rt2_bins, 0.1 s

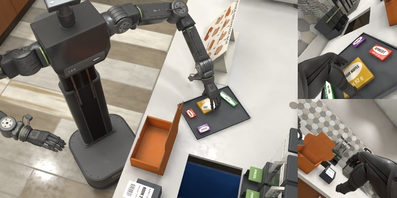R 364 -260 1152, 50 41 -76, 59 49 65, 62, tips 13 2 105, 18 76 105, 4 77 105, -10 77 102, -23 78 91. L 430 481 929, 0 0 -100, -99 11 0, 81, tips 13 11 103, 18 -87 105, 3 -89 106, -11 -90 103, -24 -87 86. Base. Camera 1073 -237 2323, -49 28 -83, 54 84 -3

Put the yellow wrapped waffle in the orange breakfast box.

0 128 128 128 128 128 128 59 128 128 128 128 128 128 128 128 128 128 128 128 128 128 128 128 128 127 127 127 127 0 128 128 128 128 128 128 128 128 128 128 128 128 128 128 128 128 128 128
